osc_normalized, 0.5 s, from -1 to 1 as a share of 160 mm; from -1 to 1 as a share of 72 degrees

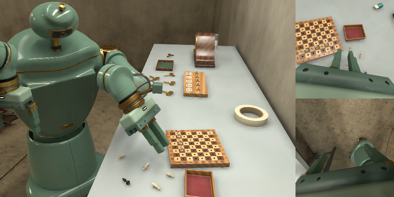R 485 -227 884, 0 0 -100, -77 -64 0, 110. L 786 57 871, 58 27 -76, 42 -91 -1, 20. Camera 1190 -291 1283, -71 53 -46, 60 80 -1

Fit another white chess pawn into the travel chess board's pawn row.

[0.002, 0.000, 0.000, 0.000, 0.000, 0.000, -1.00, 0.199, -0.051, -0.171, 0.001, 0.002, -0.007, 0.64]
